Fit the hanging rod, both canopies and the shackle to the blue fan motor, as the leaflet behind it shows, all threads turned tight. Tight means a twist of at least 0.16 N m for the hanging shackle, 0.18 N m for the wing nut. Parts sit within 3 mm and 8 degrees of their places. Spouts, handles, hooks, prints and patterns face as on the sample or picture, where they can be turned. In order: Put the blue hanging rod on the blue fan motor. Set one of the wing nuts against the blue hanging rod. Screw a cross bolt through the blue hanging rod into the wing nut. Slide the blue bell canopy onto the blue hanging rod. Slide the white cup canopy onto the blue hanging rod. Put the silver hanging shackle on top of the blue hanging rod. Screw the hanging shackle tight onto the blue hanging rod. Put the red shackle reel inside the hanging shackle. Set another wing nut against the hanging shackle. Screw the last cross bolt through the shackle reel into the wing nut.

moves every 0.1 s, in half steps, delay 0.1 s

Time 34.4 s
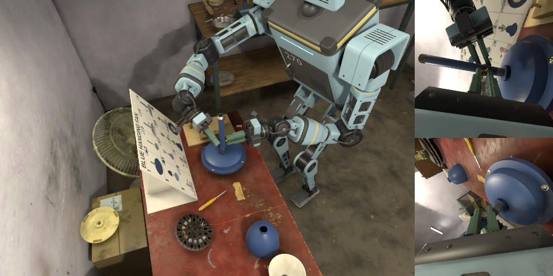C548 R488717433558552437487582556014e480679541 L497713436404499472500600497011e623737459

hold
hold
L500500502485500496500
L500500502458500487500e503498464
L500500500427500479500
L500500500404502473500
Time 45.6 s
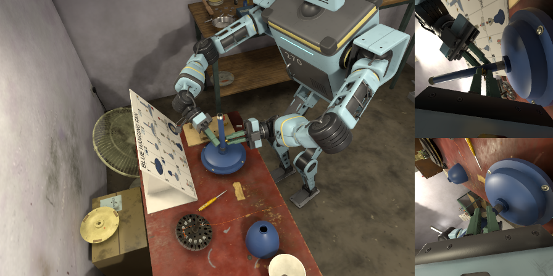C548 R488717433558552437487582556014e480679541 L497713438404500473513588455011e573666396

hold
L500500500527500507523
L500500502560500517500e524528488
L500500502587500524500
L500500500602500528500
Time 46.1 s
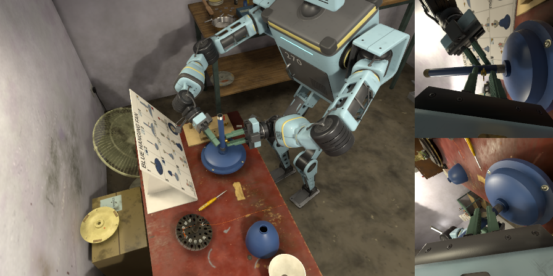C548 R488717433558552437487582556014e480679541 L497713438404500473502600491034e577671394

L500500498610500530500e545552487
L500500500611500533500
L500500502611500533500e540550496
L500500500612500531500
L500500500614500531500e538546504
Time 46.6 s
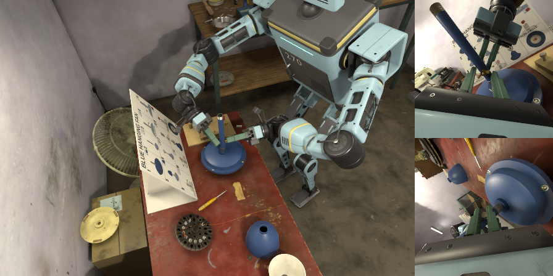C548 R488717433558552437487582556014e480679541 L497713437404500473479565573034e587683392

L502500500613500533500
L500500500611500533500e535544509
L500500500612500531500
L500500500612500531500e531542514
L502500500609500532500
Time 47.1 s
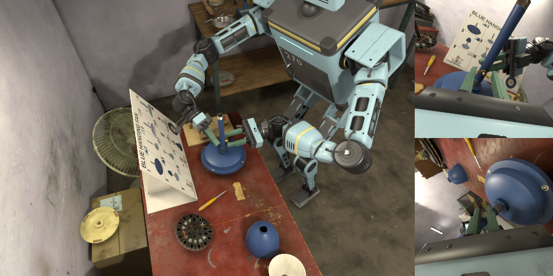C548 R488717433558552437487582556014e480679541 L497713437404500473475463590034e597695394

L500500500596498529500e525536515
L500500500577500522500
L500498502545500511500
L502500500515500504500
hold
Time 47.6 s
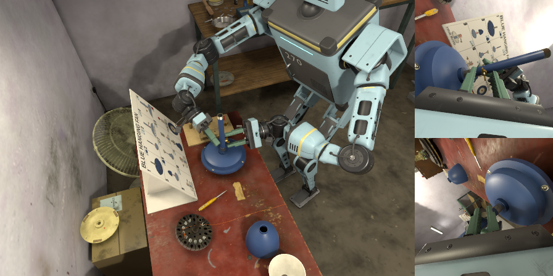C548 R488717433558552437487582556014e480679541 L497713437404499473487412546034e603703398

hold
L500500500500500500466
hold
hold
hold
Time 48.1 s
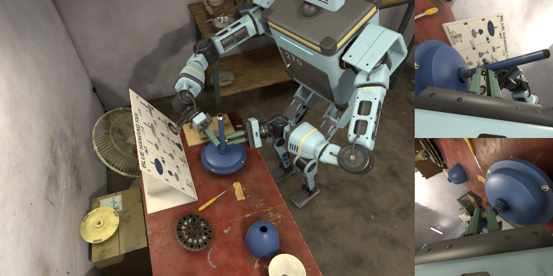C548 R488717433558552437487582556014e480679541 L497713437404499473488412546012e603703398

L500500500494500499500
L500500500473500493500
L500500502448500485500
R500500500502500500500 L500500502421500478500e475468485
L500500502404500473500
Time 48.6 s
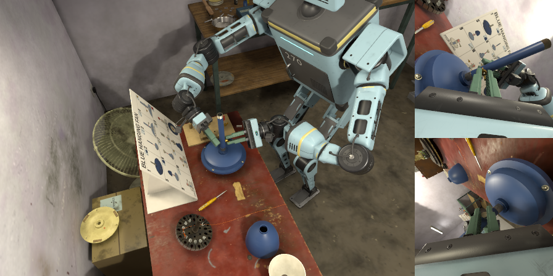C548 R488717433558552437487582556014e480679541 L497713437404500473482427566011e602702397

L500500502396502471500e467458485
L500500502394502471500
L500500502392502470500
L500500502392500470500e463454492
L500500502392500470500
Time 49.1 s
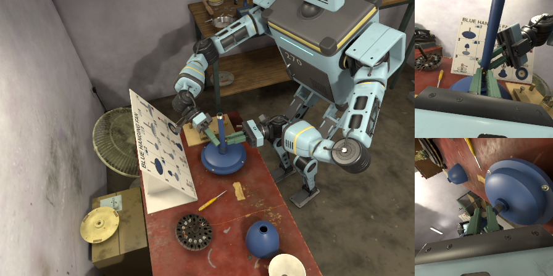C548 R488717433558552437487582556014e480679541 L497713437404499473473525593012e592689393

L500500502394500469500
L500500502412500473500
L500500502431500480500e471466501
L500500502452502486500
L500500502468500490500
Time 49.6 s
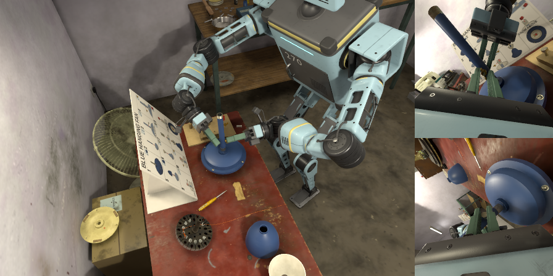C548 R488717433558553437487582556014e480679541 L497714437404500473485583554018e585680392

L499498504481500495500
hold
hold
hold
R500500502500502500522 L496494507498502501532
hold
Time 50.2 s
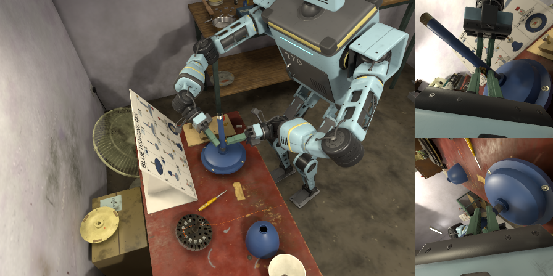C548 R488717433558553438487581556014e480679541 L497714437404501472487587547016e584680393

hold
L500498500
hold
hold
R498500500 L504500501
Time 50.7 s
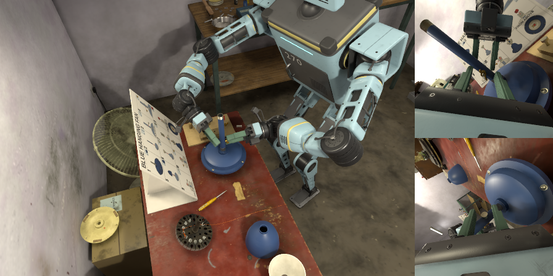C548 R488717433557553437487581557036e480679541 L497713438404500473487587547048e584679393

R492498500 L512502501502500500500
R484492504 L522502495504498499500
R475484508 L531502485508496500500
R470474521 L536500466515492500500
R468462537 L538500440523490498500
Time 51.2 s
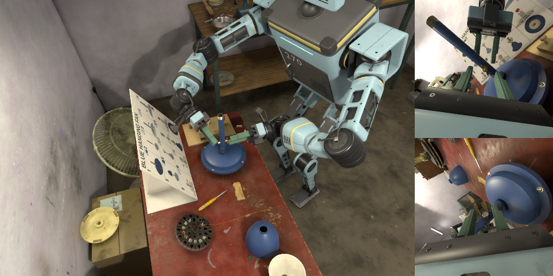C548 R485715434557553437487581557036e479678541 L501713436404501472486586549048e587680391

R468448554 L535498414532486498500e569476464
R472436567500498502500 L529494394539482500500e577466464
R474430576 L526494383544480499500e585464466
R475426580 L525494378544480499500e588462471
R477428583500500500500 L528496377544480499500e586462479
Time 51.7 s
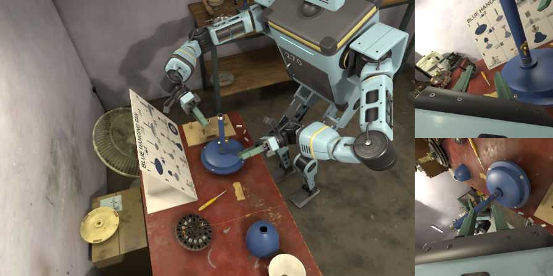C548 R477700449557553437486582556036e474671555 L509712413409512461479568571048e606674382

R477424581 L527492379543480501500e583460484
R479432575500500500500 L527494379546480499500
R479440565 L527494381546480499500
R483452551500500500500 L525492380544480499500
R489468536 L527496381544480499500
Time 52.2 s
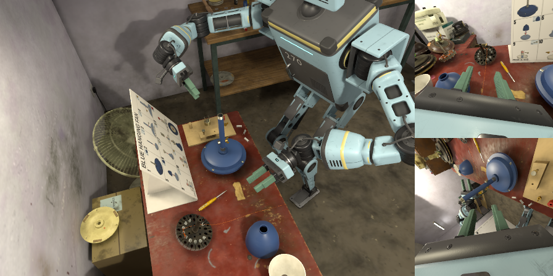C548 R471682470556553436486582556036e472663574 L516711380417531454465534587048e627664379

R495484519500500500500 L525494389541482500500
R498492508 L521494402535484499500
L517496426527488499500
L513498450518492501500e506478500
L507498473512494501500e498488500
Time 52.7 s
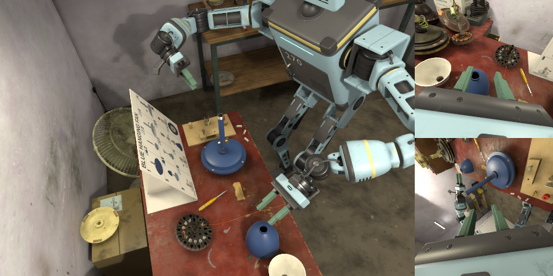C548 R469677475556553436486582556036e473661578 L522710353424547456452504588048e636658379

L501498490
hold
hold
hold
hold
L498508500
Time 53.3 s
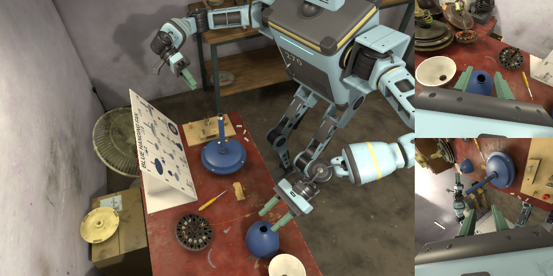C548 R469677475556553436486582556036e473661578 L523710350425549457450499586048e636656379

L495518497
L489528493
L486534492
L486534492500502498500
L489528495
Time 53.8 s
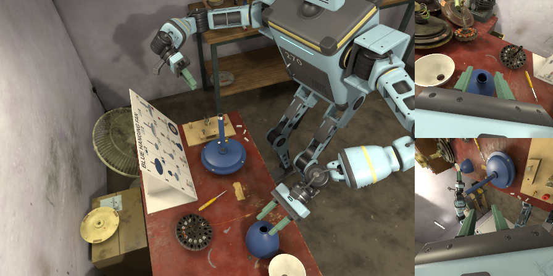C548 R469677475556553436486582556036e473661578 L521715348425549457450499586048e633659379

L493520496
L496512499
L499504498
hold
hold
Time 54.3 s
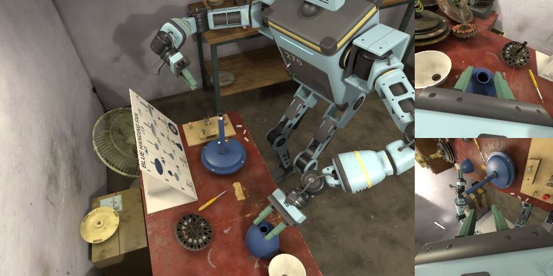C548 R469677475556553436486582556036e473661578 L519720347425550457450500587048e630661379

L500500500500500500493
hold
L500500500500500500493
L502500500500500500493
L502500500500500500493
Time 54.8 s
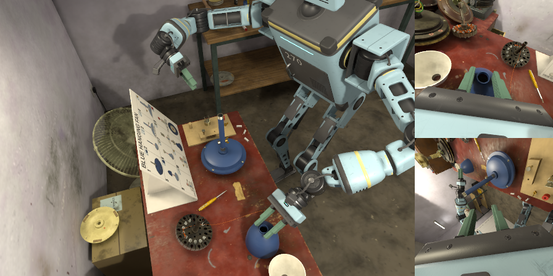C548 R469677475556553436486582556036e473661578 L519720347425550457451500587034e630661379

L500502500500500500493
L500502500
L500504500500500500493
hold
L500504500500500498493
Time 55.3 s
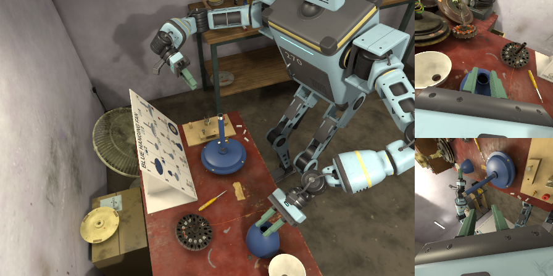C548 R469677475556553436486582556036e473661578 L519719347424549457450499587027e630661379

L500504500500500498504
hold
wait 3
L500496500
L500486502
L498468508500502500500
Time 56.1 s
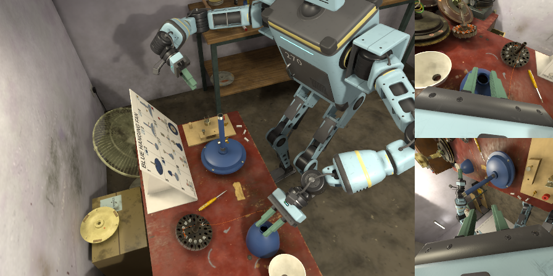C548 R469677475556553436486582556036e473661578 L519719348425550457450500587027e630661379

R500500500 L496452517500506500500
L489436536500510500500
L480426553500514500500
L476420568500520500500
L473418580500524500500
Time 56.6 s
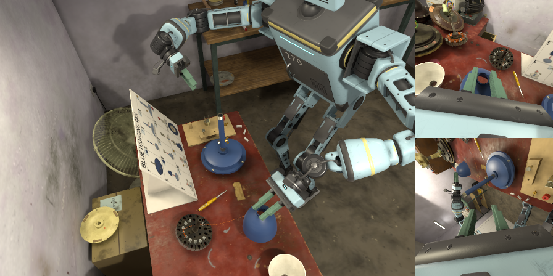C548 R469677475556553436486582556036e473661578 L515701359421550466460500592027e633652378

L474418586500524500500e496456501
L472418586500524500500
L471416588500526500500
L471418588500526500500
L473416588500526500500
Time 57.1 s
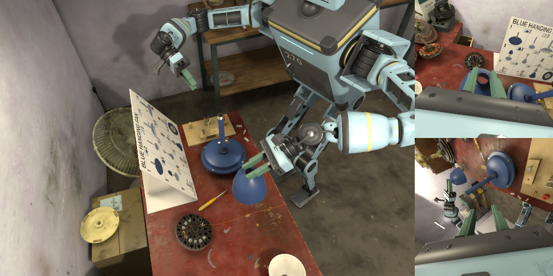C548 R469677475556553436486582556036e473660578 L508679382415550485482500598027e630641379

L473416588500526500500
L474418586500524500500e470450511
L473422590500524500500e468450512
L470430593502528500500e461452515
L466440599502530500500e455458515
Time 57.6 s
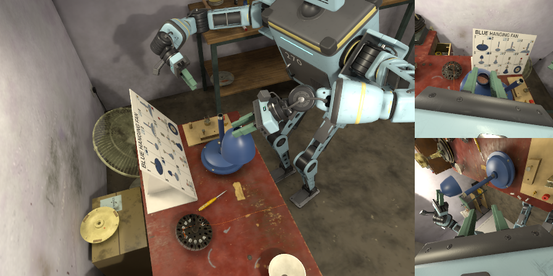C548 R469677475556553436486582556036e473661578 L502660404414551503504501600027e624630381

L465458605500530500500e447466515
L462474606500530502500e443476514
L467500597501528502500e441488514
L472528584502522500500
L480554561500514500500
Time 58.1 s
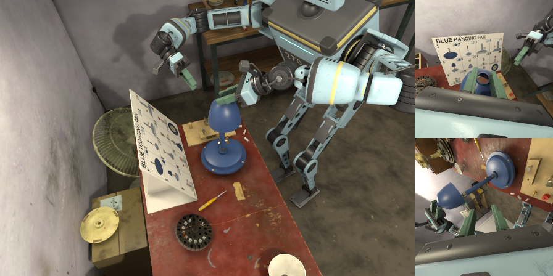C548 R469677475556553436486582556036e473661578 L493654431418550526530500595027e610622385

L488570540500508500500
L495574521
L500566508
L501548502
L500530500
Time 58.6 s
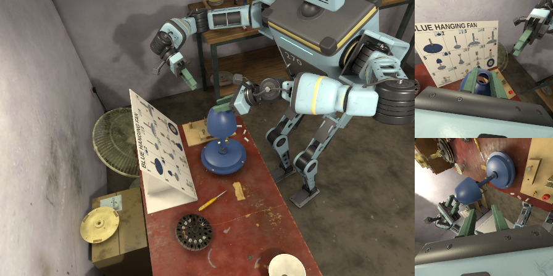C548 R469677475556553436486582556036e473661578 L491671438419550530535500594027e601629385

L500514500
hold
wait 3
L500502500
L500504500
L500508500
